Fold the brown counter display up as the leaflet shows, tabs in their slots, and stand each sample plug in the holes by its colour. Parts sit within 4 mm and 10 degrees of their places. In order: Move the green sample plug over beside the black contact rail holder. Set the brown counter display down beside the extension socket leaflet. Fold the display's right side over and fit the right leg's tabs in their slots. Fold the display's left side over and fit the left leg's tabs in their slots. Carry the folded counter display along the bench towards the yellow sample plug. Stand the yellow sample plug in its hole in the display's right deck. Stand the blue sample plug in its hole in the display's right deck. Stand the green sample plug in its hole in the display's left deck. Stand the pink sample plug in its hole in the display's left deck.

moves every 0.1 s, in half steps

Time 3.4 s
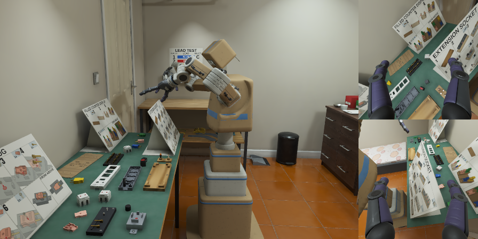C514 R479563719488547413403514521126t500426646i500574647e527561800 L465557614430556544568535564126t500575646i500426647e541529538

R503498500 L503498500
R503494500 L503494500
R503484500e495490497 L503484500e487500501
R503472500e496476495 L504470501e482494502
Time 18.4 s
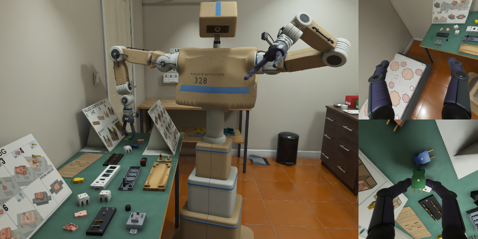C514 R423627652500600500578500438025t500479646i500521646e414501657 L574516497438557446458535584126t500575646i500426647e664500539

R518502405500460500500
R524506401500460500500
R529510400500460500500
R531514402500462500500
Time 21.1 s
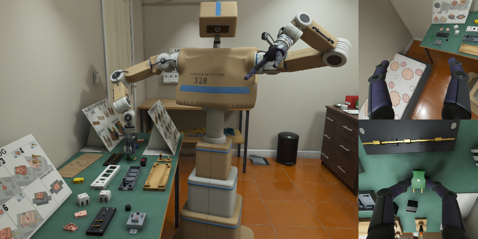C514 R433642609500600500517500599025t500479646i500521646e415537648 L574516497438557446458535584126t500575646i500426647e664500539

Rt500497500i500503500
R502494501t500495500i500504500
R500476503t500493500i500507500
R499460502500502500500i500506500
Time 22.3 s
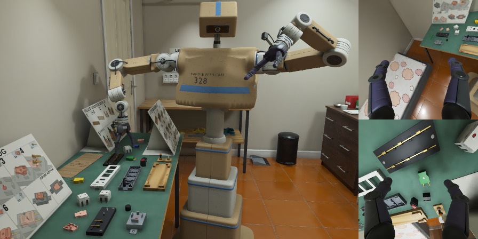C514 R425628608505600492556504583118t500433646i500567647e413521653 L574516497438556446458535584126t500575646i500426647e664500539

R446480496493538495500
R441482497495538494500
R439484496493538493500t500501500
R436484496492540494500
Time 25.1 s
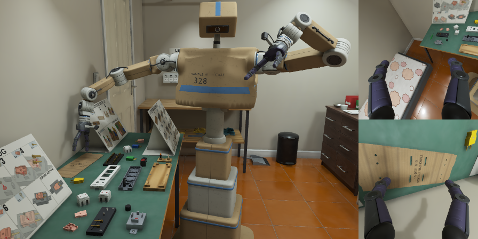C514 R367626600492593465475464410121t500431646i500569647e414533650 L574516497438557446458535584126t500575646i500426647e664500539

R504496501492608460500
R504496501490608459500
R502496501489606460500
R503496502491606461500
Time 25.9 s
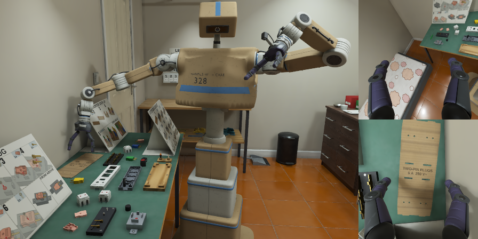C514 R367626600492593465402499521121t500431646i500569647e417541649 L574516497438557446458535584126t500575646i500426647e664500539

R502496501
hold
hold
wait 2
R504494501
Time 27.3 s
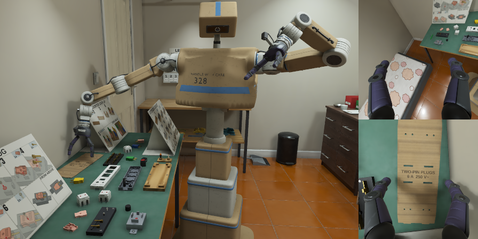C514 R367634597492593465403500524121t500431646i500569647e417544640 L574516497438557446458535584126t500575646i500426647e664500539

R504544483
R494524491500502503500
R490516493500500503500e504502466 Le498502499
R500512497e504496483
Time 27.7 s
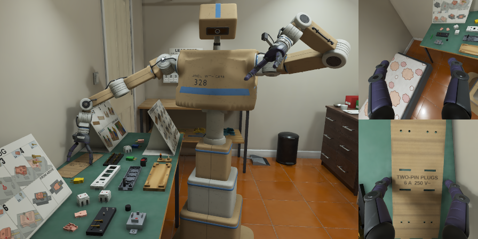C514 R365641594490593465403499525121t500431646i500569647e418547628 L574516497438557446458535584126t500575646i500426647e663501539

Re505494489
hold
R503498502500500500500t500505500i500496500
Rt500512500i500489500
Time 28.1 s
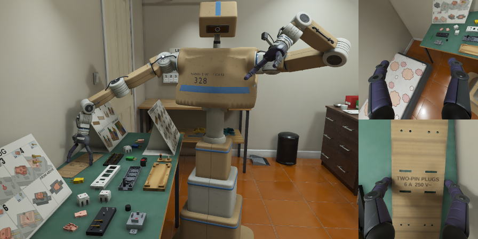C514 R366642594491593465403500524119t500432646i500568647e419546627 L574516497438557446458535584126t500575646i500426647e664500539

Ri500489500
Rt500509500i500489500
Rt500505500i500496500
Rt500499501i500499500
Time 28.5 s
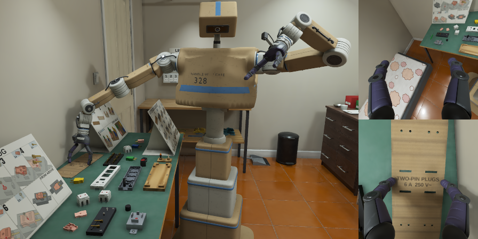C514 R366642594491593465403500524100t500442646i500558647e419546627 L574516497438557446458535584126t500575646i500426647e664500539

Ri500491501
Rt500503502i500484501
Rt500510501i500479500
R505492503
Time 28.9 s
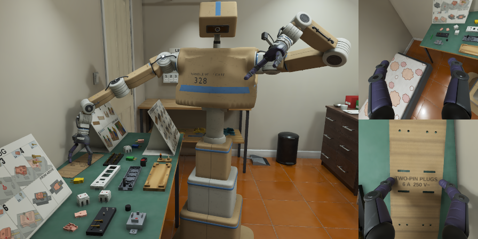C514 R366642594491593465403500524098t500440647i500554647e419546627 L574516497438557446458535584126t500575646i500426647e664500539

R506488502
R510472503
R513452502 L503498502
R513438502
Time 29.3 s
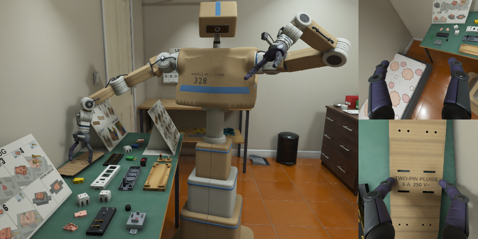C514 R367638594491593466403500524098t500440647i500554647e417543637 L574516497438557446458535584126t500575646i500426647e664500539

R520444499
R518466498
R511484498
hold
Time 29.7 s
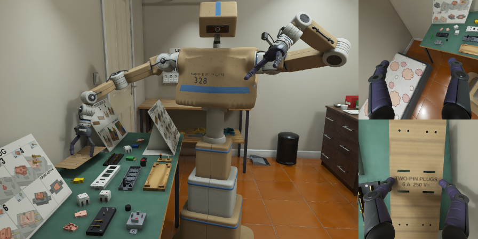C514 R369630594491593466403500524098t500440647i500554647e415538646 L574516497438557446458535584126t500575646i500426647e664500539

hold
hold
hold
hold
R503498502
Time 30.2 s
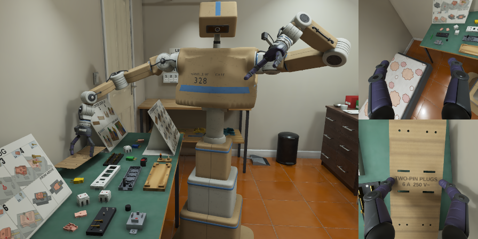C514 R369630594491593465403500524098t500440647i500554647e415538646 L574516497438557446458535584126t500575646i500426647e664500539

hold
R503496502
hold
hold
R517470500500492500500
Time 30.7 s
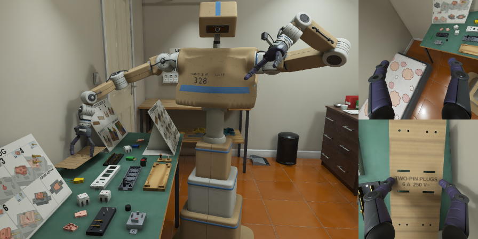C514 R370630594492593465403500524098t500440647i500554647e415538646 L574516497438557446458535584126t500575646i500426647e664500539

R532442500500484500500
R543416501500474500500
R550402502500466500500
R550400502500462500500e487362508
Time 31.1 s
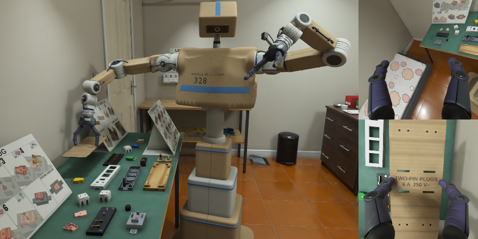C514 R378613593498594465400499504098t500440647i500554647e413522653 L574516497438556446458535584126t500575646i500426647e664500539

R549402503498458499500
R541408512500460497500
R534412514500460497500
R527420517498460499500
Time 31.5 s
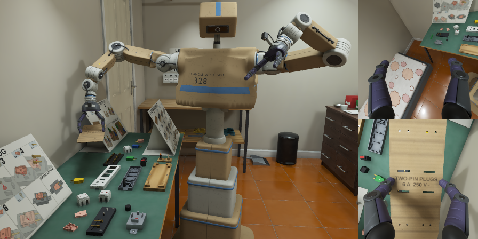C514 R386598595507594466402500479098t500440647i500554647e414498652 L574516497438557446458535584126t500575646i500426647e664500539

R523422519498458499500
R521426522501458498500
R518432523501460498500
R516438529498460499500e519448487
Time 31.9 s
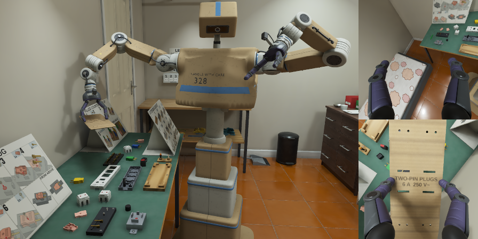C514 R390583599517594469413500451098t500440647i500554647e417485652 L574516497438557446458535584126t500575646i500426647e664500539

R516442533498460499500e519452487
R515444540500458500500
R513448541500460500500
R511452547500460500500
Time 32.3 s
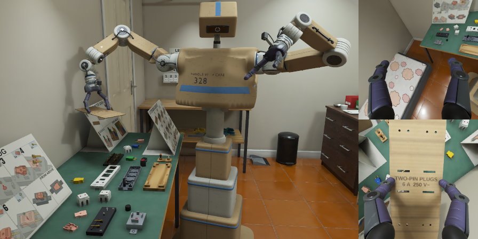C514 R393572606525593475430499428098t500440647i500554647e422476650 L574516497438557446458535584126t500575646i500426647e664500539

R510458551501460498500
R509464556501460498500
R510468559501460498500
R510472559500460500500
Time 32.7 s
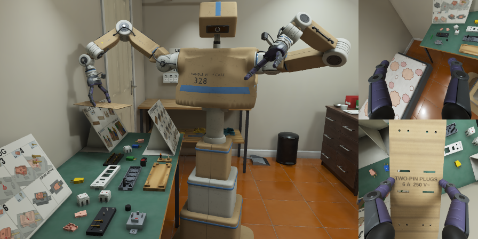C514 R394564619532593484457500410098t500440647i500554647e425470648 L574516497438557446458535584126t500575646i500426647e664500539

R509476560500458500500
R509482563502460501500
R509486563502462501500
R508490555501468498500
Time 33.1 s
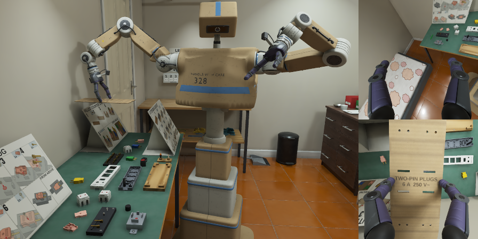C514 R396561632535593494483499401098t500440647i500554647e428465644 L574516497438557446458535584126t500575646i500426647e664500539

R505494541501476498500
R504498522500486500500
R504498508
R503496502
hold
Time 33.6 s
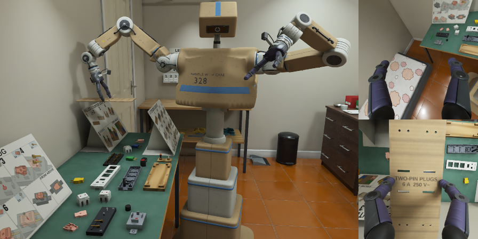C514 R396561636536593497492499400098t500440647i500554647e429465643 L574516497438557446458535584126t500575646i500426647e664500539

hold
B495500500
B486501500
B476502500
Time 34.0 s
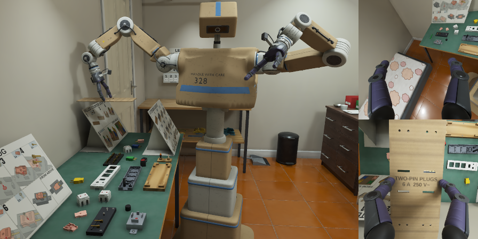C514 R397561638536593497492500400098t500440647i500554647e430465645 L575516499438557446458534584126t500575646i500426647e665500541

R506496509500500500500 B466502500
B456502500
B447503499
B442503499
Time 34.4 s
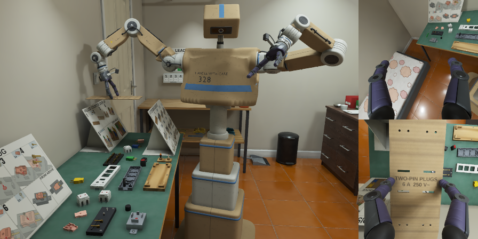C514 R405561658536593497492500400098t500440647i500554647e436465661 L582516518438556446458535584126t500575646i500426647e671500557

B437503499
B432504500
B430504500
B427504499
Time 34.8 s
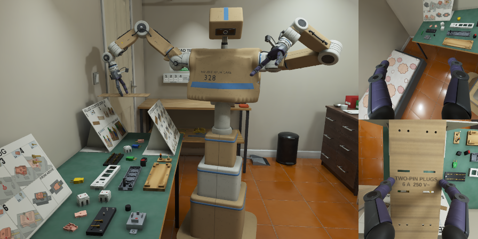C514 R415561684536593497492500400098t500440647i500554647e446465687 L592516544438557446458535584126t500575646i500426647e681500583

B429504499
B431504499
B434504500
B441503500
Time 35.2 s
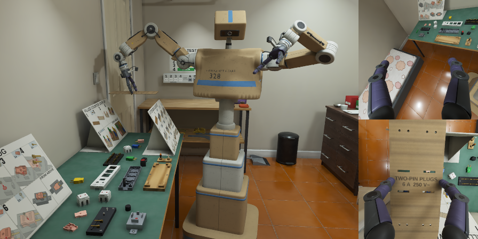C514 R425561710536593497492500400098t500440647i500554647e456465714 L602516571438556446458535584126t500575646i500426647e691500609

B447503500
B455503499
B464502499
B472501500
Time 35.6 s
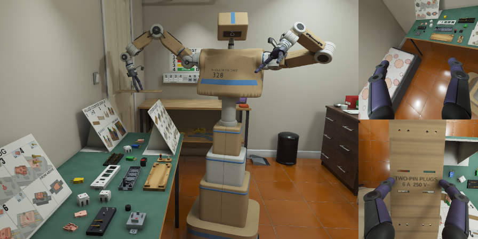C514 R431561726536593497491500400098t500440647i500554647e463465732 L608516586438556446459535584126t500575646i500426647e698500627

B484501500
hold
hold
hold
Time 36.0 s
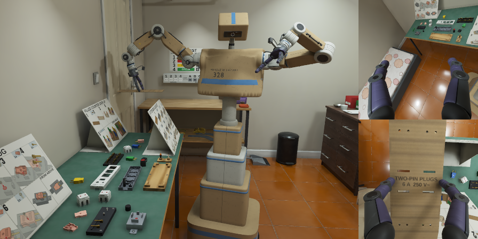C514 R433561729536593497491500400098t500440647i500554647e465465736 L610516589438557446459535584126t500575646i500426647e699500631

hold
hold
hold
hold
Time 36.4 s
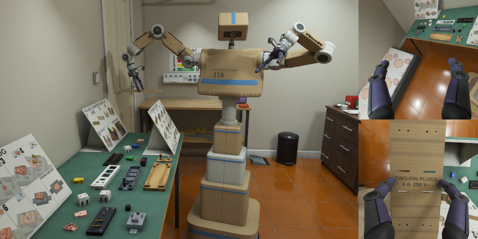C514 R433561730536593497491500400098t500440647i500554647e465465736 L610516590438556446459535584126t500575646i500426647e699500631

hold
hold
hold
R499498504 L503498502505496503500t500499500i500501500
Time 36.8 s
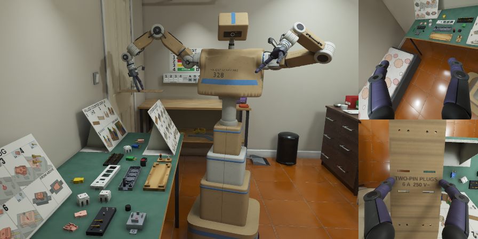C514 R433561730536593497491500400098t500440647i500554647e465465736 L610516589438557446458534584126t500575646i500426647e699500631

R480508510 L503498502527474524500t500488500i500512500e507486510
R456520518 L503498502552450547500i500512500e515474520
R437540526 L503496502568438560500t500489500i500511500
R436560531499498502500 L500496503571436563500t500493500i500511500
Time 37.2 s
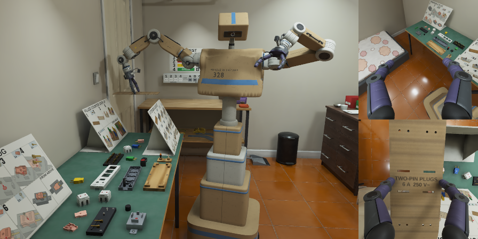C514 R423567733537593497491500400098t500440647i500554647e459473735 L610516590438556446428486568106t500561646i500439647e701496633

R467580523 L500498503572436561500t500494500i500511500e502496501
R504594512 L502498501571436563500t500495500i500511500
R534596504 L506498502571436563500t500494500i500511500
R546594501 L506498502569436561500t500493500i500511500
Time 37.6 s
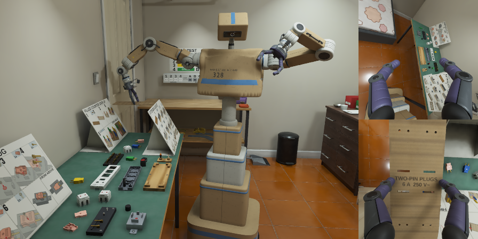C514 R424587736536593497492500400098t500440647i500554647e453485737 L610516590438556446428431511085t500554646i500452647e702496634

R550594499 L503498502572434561500t500492500i500511500
R550596499 L502498501572434561500t500492500i500511500
R548592498 L502498501570436560500t500492500i500512500
R549594500 L503498502569436561500t500492500i500505500
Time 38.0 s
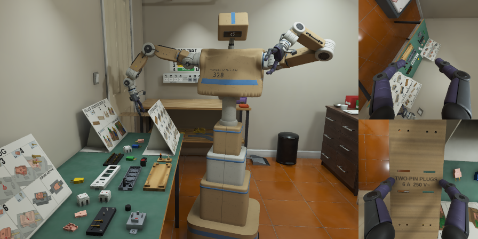C514 R434607735536593497492500400098t500440647i500554647e450494740 L609516589438557446473420446062t500544646i500466647e701497633

R547594499e488562506 L503498502569436561500t500492500i500505500
R544592497 L503498502568438560500t500489500
R538582498 L503498502562444554500t500498499i500508498
R531574498 L503498502557450548500t500489498i500520495
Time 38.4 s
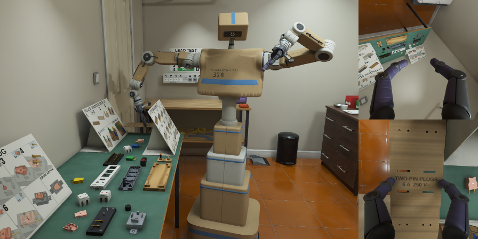C514 R442626734536593497492500400098t500440647i500554647e448509743 L610516590438557446530454417048t500535646i500471646e701497633

R522562501500500503500e516594560 L503498502552454544500t500495499i500506499
R522556503e527608566 L503498502559446552500t500486498i500512497e502498501
R526546499500500500500e523588536 L503496502559446552500t500501501i500489503
R520526497e511544508 L503496502537466534500
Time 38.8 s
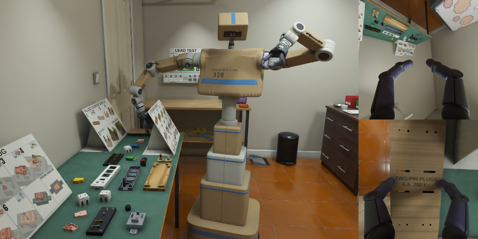C514 R446638735536593497492500400098t500440647i500554647e452528753 L609515590438557446567504426033t500527645i500477645e701497633

Re503514500 L503500500t500506501
Li500495500
L504498501500500500500
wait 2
L505496503
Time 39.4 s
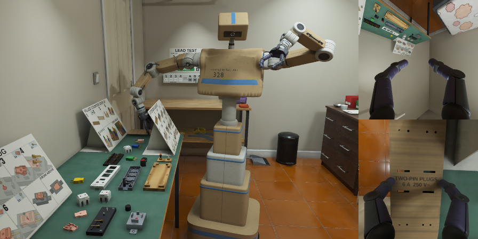C514 R446639734535593497492500400098t500440647i500554647e452529753 L610516590438557446569507428045t500531646i500469646e701497633

L507494505
R500496500
hold
hold
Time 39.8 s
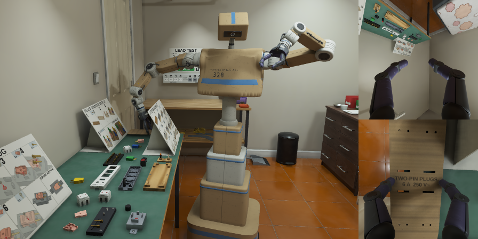C514 R446639734535594497492500400098t500440647i500554647e452530753 L610515590437557446569507428045t500531646i500469646e701497633

R503506502
R503514502
R503514500
R503508500
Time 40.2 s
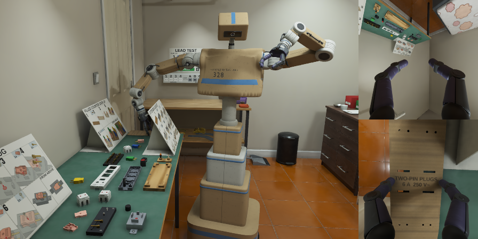C514 R446641734535593497492500400098t500440647i500554647e453533753 L610515590438557446569507428045t500531646i500469646e701497633

Rt500508501i500488501
Rt500501500i500500501
Rt500497500i500508500
Rt500496499i500510499
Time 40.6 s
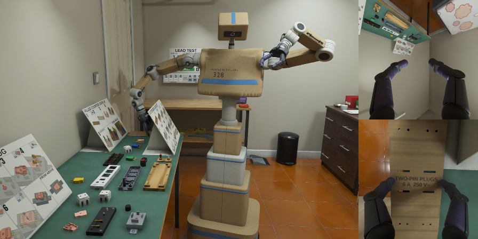C514 R446642734535593497492500400102t500439647i500557648e453534752 L610515590438557446569507428045t500531646i500469646e701497633

Rt500495499i500511499
Ri500508498
Rt500499500i500502500
Rt500501500i500499500 L499500502
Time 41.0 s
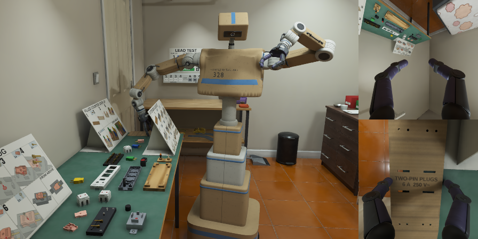C514 R446642734535593497492500400114t500435646i500566646e453534752 L610515590438557446569507428045t500531646i500469646e701497633

R500482503 L474506499500496510500
R500466503t500508500i500493500 L449514493503492520500
R497454498t500512500i500487500 L435516488507490525500
R493448490i500487500e479422475 L433516484507490525500
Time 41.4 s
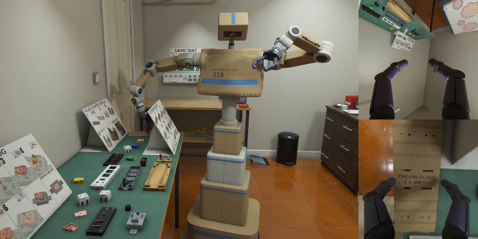C514 R445635734535594497492500400095t500444646i500556646e452527753 L599518588434550445571519432045t500531646i500469646e697499629

R496438482t500507500i500487500e472394443 L432516481507490527500
R495418479t500504500i500487500 L428516481510490531500
R495398477t500504500i500487500 L425518478513490534500
R491390471t500506500i500488500 L428518481514488535500
